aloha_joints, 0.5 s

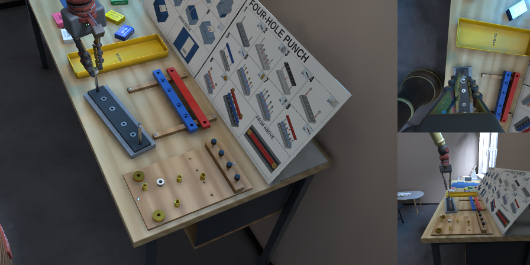R joints -43 46 33 69 -4 29 -50, 526 443 115, 6 1 -100, 99 10 6, 15. Torso joints 404. Camera 264 -408 869, 39 52 -76, 85 -51 9
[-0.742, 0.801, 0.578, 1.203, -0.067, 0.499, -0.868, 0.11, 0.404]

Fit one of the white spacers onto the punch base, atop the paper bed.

[-0.741, 0.819, 0.578, 1.193, -0.068, 0.498, -0.872, 0.06, 0.404]
